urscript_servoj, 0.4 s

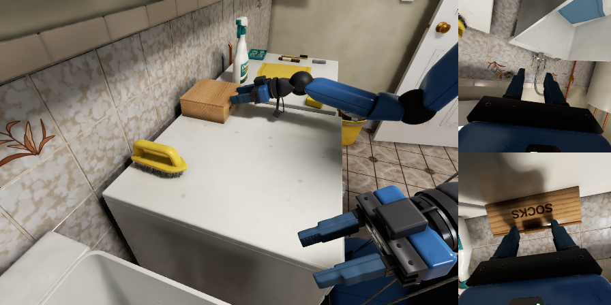R joints 11 11 88 7 -29 -7, 706 -325 920, 93 -12 -34, 13 99 0, 65. L joints 1 -16 138 -20 -58 20, 496 285 1022, 87 30 -39, -34 94 -3, 40. Torso joints 668. Base. Camera 575 443 1308, 16 -75 -65, -98 -21 0
servoj([0.1927, 0.1947, 1.5333, 0.1190, -0.5077, -0.1250]) # right
rq_move(79) # right
servoj([0.0150, -0.2869, 2.4149, -0.3445, -1.0076, 0.3533]) # left
rq_move(145) # left
set_torso([0.668])
set_base([0.000, 0.000, 0.0000])

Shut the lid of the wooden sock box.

servoj([0.1934, 0.1719, 1.5755, 0.1163, -0.5279, -0.1216]) # right
servoj([0.0151, -0.2878, 2.4156, -0.3445, -1.0069, 0.3534]) # left
set_base([0.000, 0.000, -0.0001])
